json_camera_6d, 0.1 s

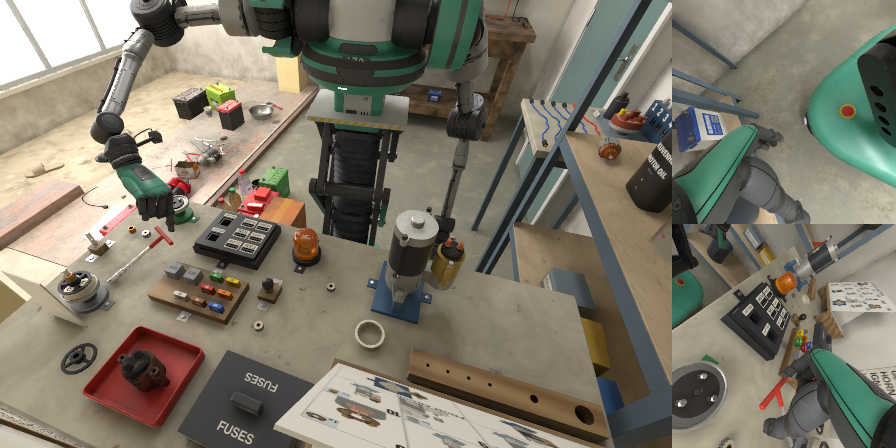R -422 -7 741, -16 88 45, 91 30 -28, 44, tips 15 5 125, 16 85 129, 6 45 63, -10 43 56, -22 42 50. L 352 155 1223, 10 31 95, 19 -94 29, 96, tips 15 12 123, 21 -106 124, 4 -106 125, -13 -107 122, -28 -104 102. Base. Camera 1447, 1 -72 -70
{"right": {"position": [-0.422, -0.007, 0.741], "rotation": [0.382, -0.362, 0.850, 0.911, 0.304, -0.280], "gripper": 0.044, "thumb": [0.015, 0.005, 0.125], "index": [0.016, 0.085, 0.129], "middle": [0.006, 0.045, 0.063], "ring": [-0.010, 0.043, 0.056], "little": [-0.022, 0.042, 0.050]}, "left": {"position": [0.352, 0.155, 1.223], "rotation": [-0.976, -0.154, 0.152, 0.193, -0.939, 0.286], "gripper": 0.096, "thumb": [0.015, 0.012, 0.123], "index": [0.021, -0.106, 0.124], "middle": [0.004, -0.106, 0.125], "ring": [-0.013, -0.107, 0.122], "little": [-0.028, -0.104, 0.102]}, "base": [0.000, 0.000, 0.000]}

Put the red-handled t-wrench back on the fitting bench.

{"right": {"position": [-0.417, 0.003, 0.768], "rotation": [0.379, -0.375, 0.846, 0.914, 0.298, -0.277], "gripper": 0.038, "thumb": [0.015, 0.012, 0.126], "index": [0.015, 0.087, 0.128], "middle": [0.006, 0.045, 0.063], "ring": [-0.010, 0.043, 0.056], "little": [-0.021, 0.042, 0.051]}, "left": {"position": [0.352, 0.155, 1.223], "rotation": [-0.976, -0.154, 0.152, 0.193, -0.939, 0.286], "gripper": 0.096, "thumb": [0.015, 0.012, 0.123], "index": [0.021, -0.106, 0.124], "middle": [0.004, -0.106, 0.125], "ring": [-0.013, -0.107, 0.122], "little": [-0.028, -0.104, 0.102]}, "base": [0.000, 0.000, 0.000]}
